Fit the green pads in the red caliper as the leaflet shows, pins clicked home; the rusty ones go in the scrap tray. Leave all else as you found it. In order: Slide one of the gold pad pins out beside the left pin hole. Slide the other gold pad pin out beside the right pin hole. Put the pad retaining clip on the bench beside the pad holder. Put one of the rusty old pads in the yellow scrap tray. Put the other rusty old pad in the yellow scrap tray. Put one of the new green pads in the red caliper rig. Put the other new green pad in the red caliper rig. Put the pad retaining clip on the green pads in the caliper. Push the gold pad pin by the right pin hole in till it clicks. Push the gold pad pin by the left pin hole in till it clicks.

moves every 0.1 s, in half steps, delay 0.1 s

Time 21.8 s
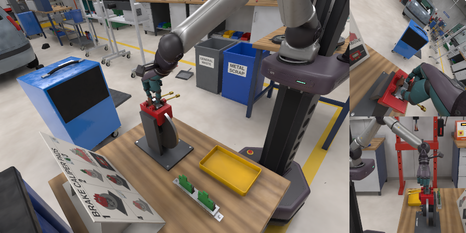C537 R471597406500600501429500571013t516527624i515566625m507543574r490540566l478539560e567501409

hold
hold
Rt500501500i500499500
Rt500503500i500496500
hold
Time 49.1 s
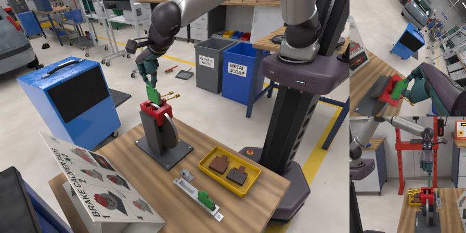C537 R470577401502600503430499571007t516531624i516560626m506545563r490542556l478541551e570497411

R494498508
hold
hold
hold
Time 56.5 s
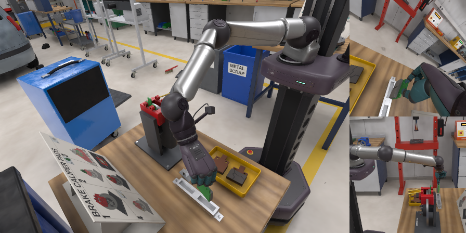C537 R510624335498600500546501411006t515531624i516560625m507544567r490540559l479539554e533548434

R494382551499608496500
R492386558497608497500m500501498r500501499l500501499
R491392568497608497500
R488398576499608499500m500501499r499501499l500501499
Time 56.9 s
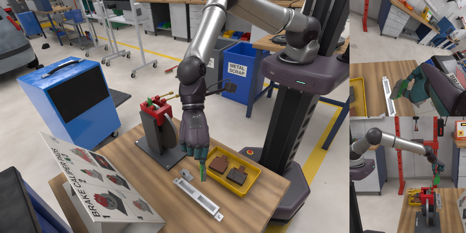C537 R508605342500600500490500400006t515531624i516561626m507544564r490541557l479540552e542519444

R486404586499608499500
R483408592499608499500
R482410599497608500500r500501499e661392441
R479410602497608500500e646420447
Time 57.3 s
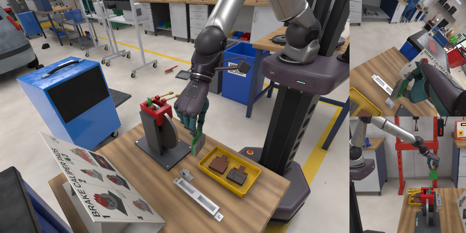C537 R506591354501600500437500422007t515531624i516561626m507545563r490542556l478541551e565492438

R475418603497608500500e622444453
R468430601497606500500e592466457
R459446601499606501500e560484461
R451462598499604501500
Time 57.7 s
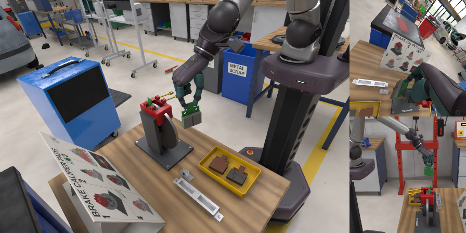C537 R503579370501600497405500469007t515531624i516561626m507545563r490543556l478541551e586481431

R441476600501604501500
R434490598501602501500
R428498598501602501500
R424504597501598501500
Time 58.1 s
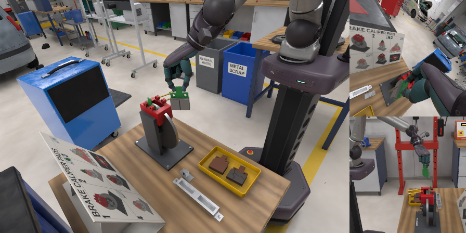C537 R494574385498600496403499524007t515531624i516561626m507545563r490543556l478541551e589481425

R418510599501582501500
R417512598501562499500
R425512587501536499500
R440510570500518500500
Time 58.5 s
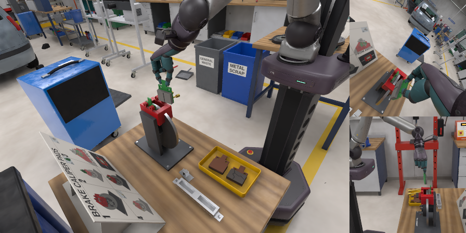C537 R482575400496600497425499566007t515531624i516561626m507545563r490543556l478541551e580487418

R464506543
hold
R494498508
hold
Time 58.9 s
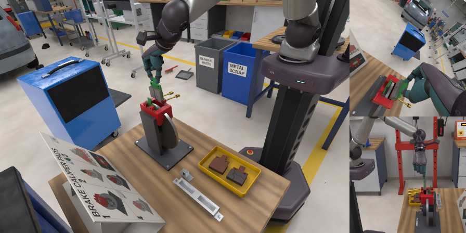C537 R474577408496600497430499571007t515531624i516561626m507545563r490543556l478541551e575490419

hold
hold
R503508503
R504520504
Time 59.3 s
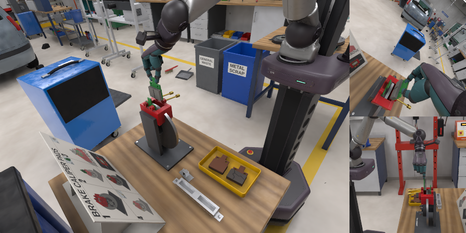C537 R473577409496600497430499571007t515531624i516561626m507545563r490543556l478541551e574491419

R506532506
R504538504
R504540504
R503542503
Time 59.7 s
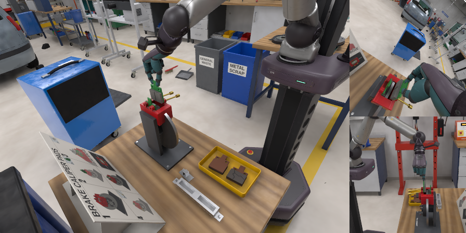C537 R474581409496600498430499571007t515531624i516561626m507545563r490543556l478541551e573491418

R503544503e483516494
R501548501e482518493
R503546500e482516493
R501540501t502513496i502487496
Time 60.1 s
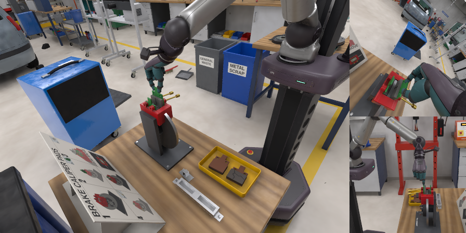C537 R474588409496600498430499571007t515531624i516561626m507545563r490543556l478541551e571494417

R503530503t501504499i501495499
R503520503t500499500i500501500
R501508501t500497500i500503500
Rt500495500i500505500
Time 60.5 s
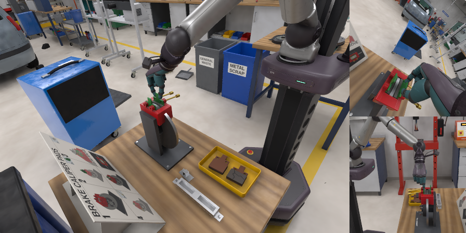C537 R474594409496600498430499571009t515530624i516562626m507545563r490543556l478541551e569496415

Rt500495500i499506499m500498503r500500503l500499502
Rt500498500i499504499m500499504r500499504l501498505
Rm500498507r500498507l500499504
Rm499499507r500499504
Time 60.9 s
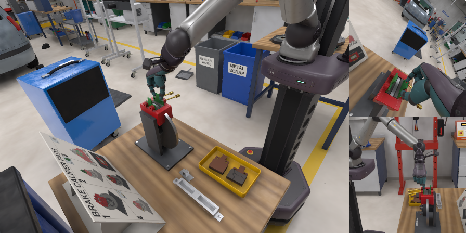C537 R474595409496600498430499571016t515525624i515568625m507544566r490542558l478540553e569496415

R503496503t500501500m499500507r500499506l500499505
R503482503t500506499i501495499m500501503r500500503l501499503
R504462499t500501500i500498500m500501502r500500503l501499503
R513440476t500505499i500495499r500500501l501500500
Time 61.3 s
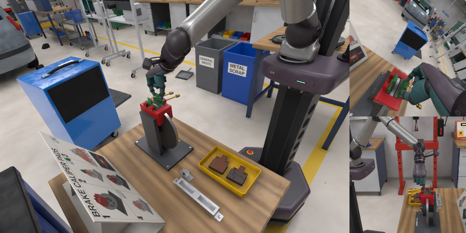C537 R474594409496600498430499571013t515527624i515568625m506543573r490540565l478539559e569496415

R526430449500502500500t501511498i501491498m500500497r500500497l500501498
R545446409t500498501i500501501m500500501r500499500l500500501
R562472378501504499500r500500501l500500501
R572498357501504499500t499492501m500500502r500500502
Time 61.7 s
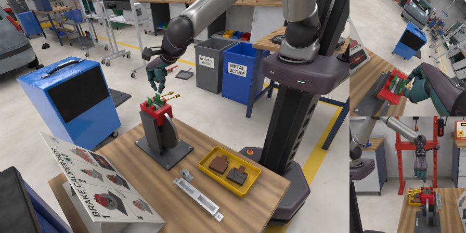C537 R477585403496600497430499572003t516535623i516561624m506543572r490540564l479539558e574492415

R577518350501506499500
R572544357500506497500
R565572369500506497500e495552426
R552608396501506496500e483568428
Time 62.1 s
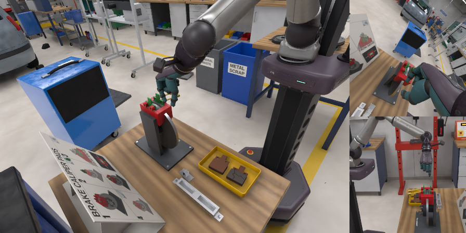C537 R488586380496600498432499574013t515527624i515566626m506544574r490540566l479539559e578495405

R538638427e473578429
R523658458500506497500e467588435
R512668480e461594440
R506672494500504497500e460600447
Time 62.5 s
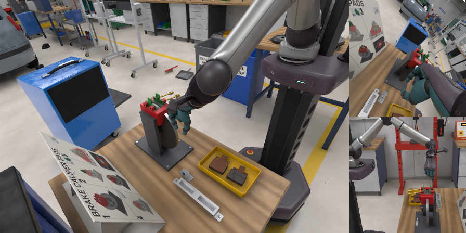C537 R495605366498600499435499576013t515527624i515566626m506544574r490540566l479539559e575506394

R501670501501504499500e460606453
R500664503501504499500
R501652504500504500500
R501622504
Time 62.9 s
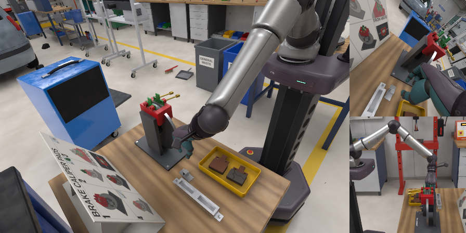C537 R495632365499600500437499577013t515527624i515566626m506544574r490540566l479539559e568522386

R501590504
R500552503500502500500
hold
hold
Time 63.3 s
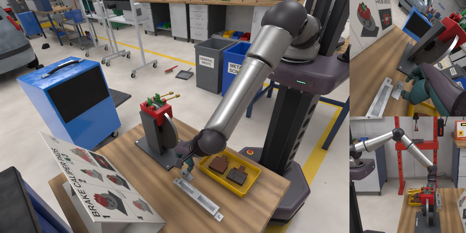C537 R496649365500600500438500578013t515527624i515566626m506544574r490540566l479539559e566535382

hold
hold
R501512504497500500500
R501526504
R501538504
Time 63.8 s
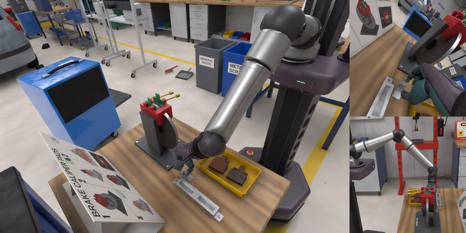C537 R495651365500600500438500578013t515527624i515566626m506544574r490540566l479539559e565536382

R500538503t500505500i500494500
R500528503500498500500
Rt500505500i500493499
Rt500504500i501493499
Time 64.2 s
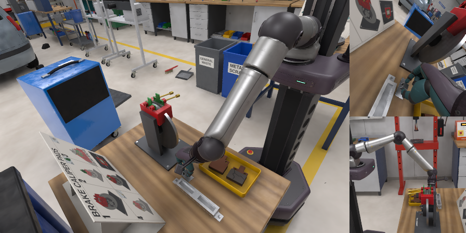C537 R496656365500600500438500578008t515530624i515562626m506543574r490540566l479539559e564540381

Rt500501500i501496500
R503500503t500503499i500496499
Rt501508497i501493497m500500497r500500497l500501498
Rt501511497i501489496l501500497
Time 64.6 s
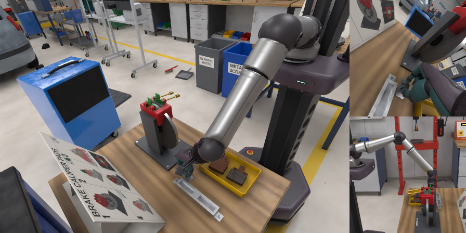C537 R495657365500600500437500578005t515531624i516559626m506544574r490540566l479539559e564541381

R500496503t501511497m500500497r500500497l501501497
R499480504i502490497m500500497r500500497l501501498
R496458507m500500497r500500497l501500498
R493420510m500500497r500500497l500500498
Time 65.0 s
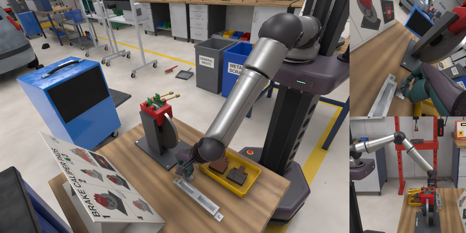C537 R496656365500600500437500578004t515532624i516558625m507544570r490540562l479540556e565540381

R491386514
R496356516m500500497r500501497l500500498e518394538
R503338517500498500500e525382548
R508326517500496500500m500500497r500501498l500501498
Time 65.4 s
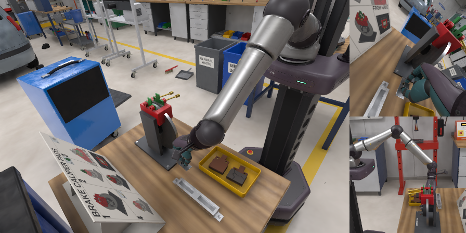C537 R494639367500600500437500578004t515532624i516559625m507544567r490541559l479540553e567529384

R510322516500494500500
R513320516m500501498r499501498
R511322517501494499500m500501498l500501499
R502326528501494499500
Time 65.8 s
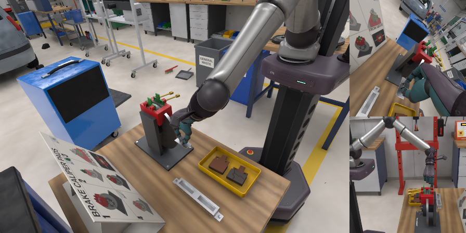C537 R496611369499600499435500576004t515532624i516559625m507545564r490542557l478541552e573510392

R488338545501494499500
R464372575500494500500
R441412603499494499500
R422454624500494500500e474476562
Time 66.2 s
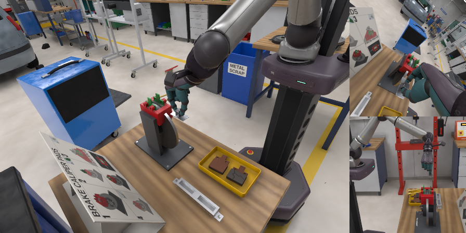C537 R493588376500600500433500574004t515532624i516559625m507545563r490542556l478542551e579497402

R412484630500494500500
R411504626
R412512616
R427514594500498500500
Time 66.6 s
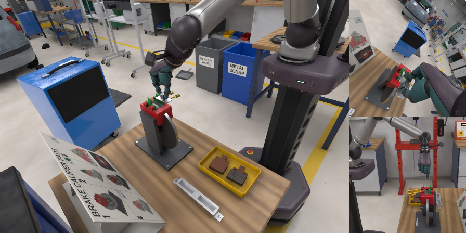C537 R480585395500600500430500572004t515532624i516559625m507545563r490542556l478542551e574494411

R443514570
R466508542
Rt502511497r500501500
hold
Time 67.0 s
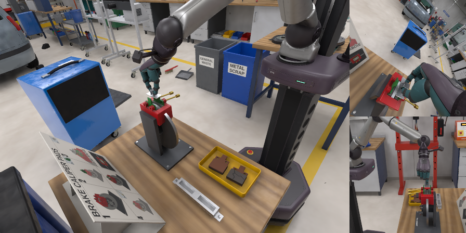C537 R471587406501600500430501571004t515532624i516559625m507545563r490542556l478542551e568496415

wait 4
R503500500
hold
hold
R503506500
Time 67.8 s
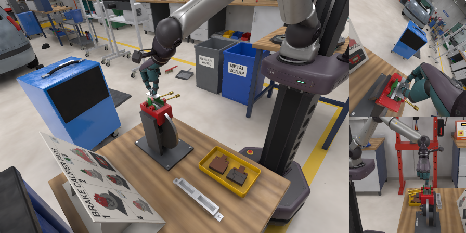C537 R471587406500600500430500571004t516532624i516559625m507545563r490543556l478542551e568497415

R503516500499502501500
R503526500
R503534500
R501538501
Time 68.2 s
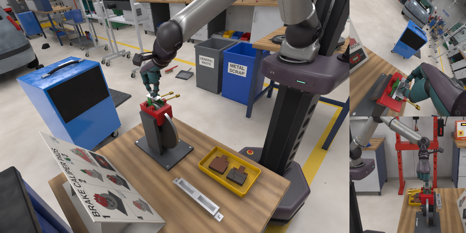C537 R471590406500600499431500572004t516532624i516559625m507545563r490543556l478542551e567497415

R501538501
R501534501
R501528501t502508498i501492498
R501522501t500503499i500497499
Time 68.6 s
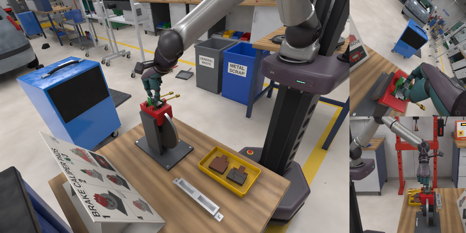C537 R471596405500600499431501572004t516532624i516559625m507545563r490543556l478542551e566500413

R501516501t500499500i500501500
Rt500497500i500503500
Rt500497500
hold
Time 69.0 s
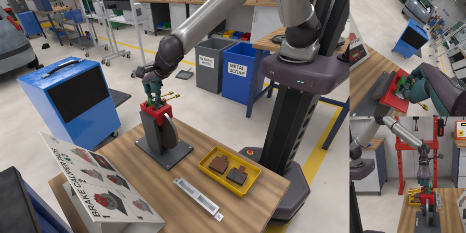C537 R471598405500600499431500572008t516530624i516561626m507545563r490543556l478542551e565501412

Rt499500500i499502500m500499503r500499502l500499502
Ri499502500m500500504r500497503l501498503
Rm500498505r500498506l501498506
Rm500499506r500499504l500500504
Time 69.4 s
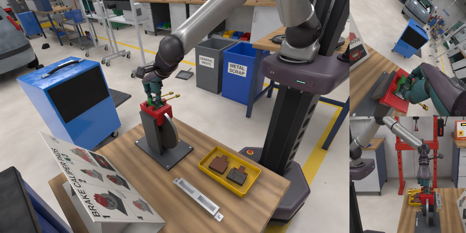C537 R471598405500600499431500572010t515529624i516564626m507544566r490540559l478540554e565501412

R500486503500502503500m500501504r500500503l500500503
R501470504499502504500m499501504r500500502l500500502
R508446511496504507500r500500502
R520434523491504508500m500499503r500500502e536456532
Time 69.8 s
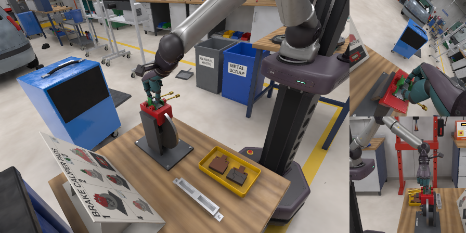C537 R471596406498600499431500573010t515530624i515564626m506544571r490540563l478540558e565500412

R538448550489506511500m500500502r500500502l501500501e549444542
R554472576487506513500r500500502
R568498596486506514500m500500501
R574514598489506514500l500499501
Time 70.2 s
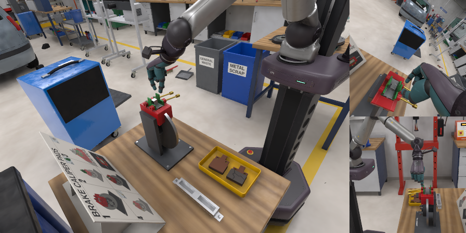C537 R476589413492599493433500575009t515530624i515564626m506544574r490540565l479540559e572493417

R567530589490506513500
R554546570491504508500
R535556547
R519562526497502503500
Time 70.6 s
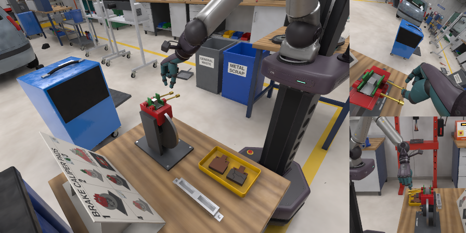C537 R485594426486598488435500576009t515530624i515564626m506543574r490540566l479539560e580486421

R508558511
R504548504
R503532503
hold
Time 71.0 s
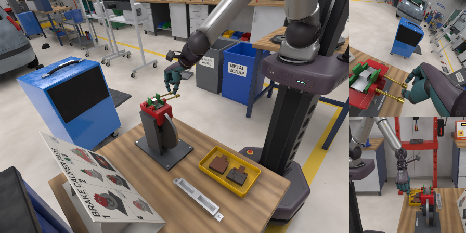C537 R487602428485598487436500577009t515530624i515564626m506543574r490540566l479539560e577489417

hold
hold
hold
R499496501501498499500
Rt500504500i500494499
